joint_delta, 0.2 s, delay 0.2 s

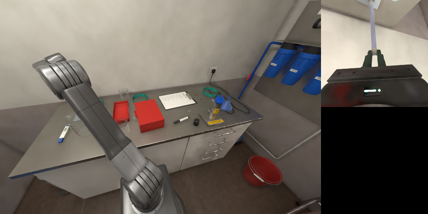R joints -36 48 41 -11 45 14, 771 399 277, 66 31 -69, -44 90 -1, 14. Torso joints 459. Base. Camera -86 -22 610, 74 -22 -64, -28 -96 0

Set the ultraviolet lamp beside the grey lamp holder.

R502500507507492500496 B500500500
